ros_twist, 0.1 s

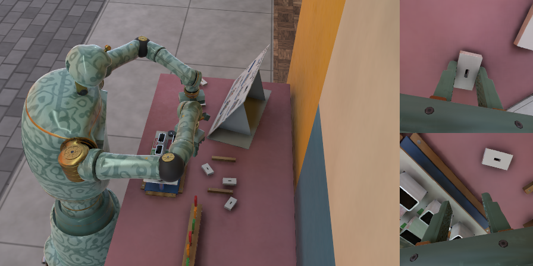R 476 -44 934, -1 1 -100, 77 -64 -2, 45. L 512 272 837, 0 0 -100, 99 11 0, 28. Base. Camera 386 -1251 2244, 8 70 -71, 100 -10 1

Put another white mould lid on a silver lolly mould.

right_twist: {linear: {x: 0.089, y: -0.026, z: -0.070}, angular: {x: 0.02, y: 0.02, z: 1.35}}
right_gripper: {position: 0.045}
left_twist: {linear: {x: 0.000, y: 0.000, z: 0.000}, angular: {x: 0.00, y: 0.00, z: 0.00}}
left_gripper: {position: 0.018}
cmd_vel: {linear: {x: 0.000, y: 0.000}, angular: {z: 0.00}}
